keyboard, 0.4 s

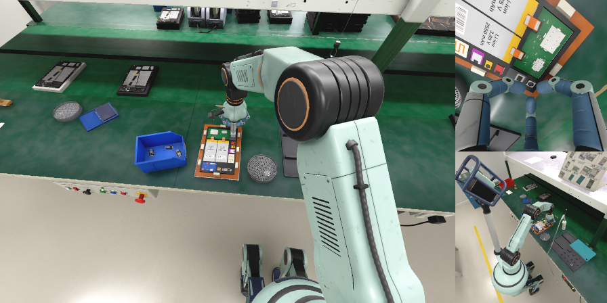R 24 595 486, 0 100 1, 7 -1 100, 21, tips 0 -19 132, 16 9 132, -16 9 132. Base. Head 5 58. Camera 636, 0 85 53, 100 0 0

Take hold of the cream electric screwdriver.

> r1 w1
